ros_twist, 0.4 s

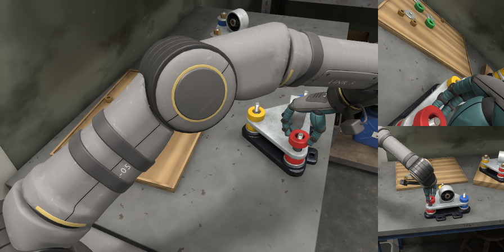R 481 -251 93, 0 -1 -100, 39 92 0, 31, tips 13 17 104, 20 61 105, 5 61 105. Base. Camera 12 -246 516, 66 34 -67, 41 -91 -6

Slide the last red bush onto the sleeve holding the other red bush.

twist: {linear: {x: -0.001, y: -0.001, z: -0.042}, angular: {x: 0.00, y: 0.00, z: 0.00}}
gripper: {position: 0.016}
thumb: {thumb_x: 0.000, thumb_y: 0.000, thumb_z: -0.004}
index: {index_x: 0.000, index_y: 0.000, index_z: 0.000}
middle: {middle_x: 0.000, middle_y: 0.000, middle_z: 0.000}
cmd_vel: {linear: {x: 0.000, y: 0.000}, angular: {z: 0.000}}
